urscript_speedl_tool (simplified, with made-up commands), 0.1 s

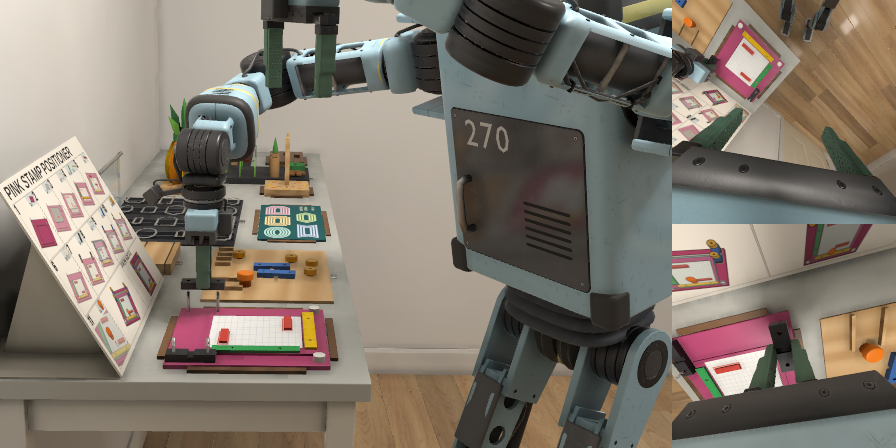R -199 440 1324, 0 100 0, -6 0 100, 21. L -45 97 1072, 0 100 0, 55 0 -84, 110. Base. Camera 1325, 1 25 97, 100 -4 0

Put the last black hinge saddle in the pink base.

right: speedl(in_tool([0.002, 0.003, 0.038, 0.00, 0.00, 0.00]), a=5)
right: rq_move(216)
left: speedl(in_tool([0.000, 0.000, 0.000, 0.00, 0.00, 0.00]), a=5)
left: rq_move(0)
set_base([0.000, 0.000, 0.00])
